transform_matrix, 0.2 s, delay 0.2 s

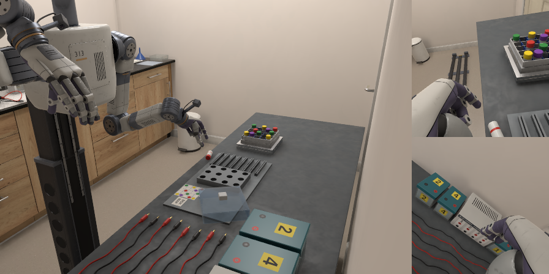R 444 -376 423, 0 0 -100, 100 0 0, 96, tips 15 -12 123, 21 106 124, 4 106 125, -13 107 122, -28 104 102. L 379 328 79, 45 12 -88, 24 -97 0, 43, tips 15 -7 124, 15 -87 126, 6 -43 74, -10 -40 66, -22 -39 59. Base. Camera 985 -832 632, -42 82 -38, 89 45 -1
right matrix: 0.000 1.000 0.000 0.444 1.000 0.000 0.001 -0.376 0.001 0.000 -1.000 0.423; gripper: 0.096; thumb: 0.015 -0.012 0.123; index: 0.021 0.106 0.124; middle: 0.004 0.106 0.125; ring: -0.013 0.107 0.122; little: -0.028 0.104 0.102
left matrix: 0.858 0.238 0.454 0.379 0.208 -0.971 0.115 0.328 0.469 -0.004 -0.883 0.079; gripper: 0.043; thumb: 0.015 -0.007 0.124; index: 0.015 -0.087 0.126; middle: 0.006 -0.043 0.074; ring: -0.010 -0.040 0.066; little: -0.022 -0.039 0.059
base: 0.000 0.000 0.000

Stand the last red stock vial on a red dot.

right matrix: 0.000 1.000 0.000 0.444 1.000 0.000 0.001 -0.375 0.001 0.000 -1.000 0.422
left matrix: 0.825 0.302 0.478 0.375 0.260 -0.953 0.154 0.325 0.502 -0.002 -0.865 0.057; thumb: 0.015 -0.006 0.124; middle: 0.006 -0.044 0.074; little: -0.021 -0.039 0.059
